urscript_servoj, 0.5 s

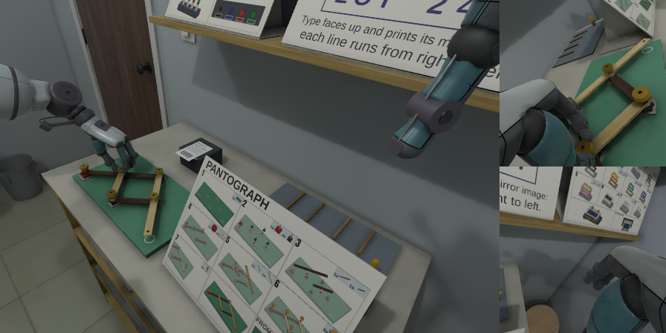R joints 148 38 -81 117 -92 116 -78, 589 -99 522, 0 -1 -100, 87 -50 0, 119, tips 21 -14 152, 30 130 154, 6 130 155. L joints 105 112 -100 100 135 -49 -77, 410 692 67, 7 -5 -100, -77 64 -9, 15, tips 22 -41 153, 33 -77 154, 8 -76 154. Torso joints 434. Base. Camera 334 -136 609, 48 66 -58, 83 -56 6
servoj([2.5904, 0.6647, -1.4058, 2.0352, -1.6018, 2.0161, -1.3629]) # right
rq_move(0) # right
set_thumb([0.021, -0.014, 0.152]) # right
set_index([0.030, 0.130, 0.154]) # right
set_middle([0.006, 0.130, 0.155]) # right
servoj([1.8366, 1.9567, -1.7422, 1.7438, 2.3639, -0.8569, -1.3416]) # left
rq_move(222) # left
set_thumb([0.022, -0.041, 0.153]) # left
set_index([0.033, -0.077, 0.154]) # left
set_middle([0.008, -0.076, 0.154]) # left
set_torso([0.434])
set_base([0.000, 0.000, 0.0000])

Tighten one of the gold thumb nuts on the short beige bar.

servoj([1.8578, 1.7188, -1.7090, 1.4837, 2.3391, -1.4889, -1.9653]) # left
rq_move(255) # left
set_thumb([0.023, -0.069, 0.141]) # left
set_index([0.031, -0.063, 0.149]) # left
set_middle([0.008, -0.062, 0.148]) # left
set_base([0.000, 0.000, 0.0001])
